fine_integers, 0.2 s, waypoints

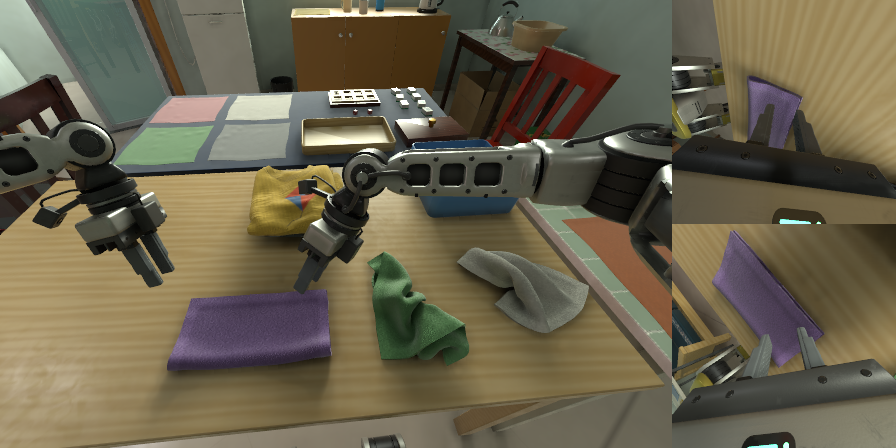R 378 13 839, -23 46 -86, 74 -49 -46, 36. L 402 256 860, -37 -20 -91, 93 -4 -37, 28. Base. Head -6 46. Camera 120 -8 1235, 69 -7 -72, -10 -99 0
37773,1253,83886,-23305,-11544,15,3642,40164,25650,86050,-20863,-20923,6236,2775,0,0,0,-1013,7983

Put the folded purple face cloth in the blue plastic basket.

37326,2549,84128,-24720,-10171,-10,4143,40079,26394,86662,-21317,-21324,6161,3075,-13,-1,-2,-1020,7982
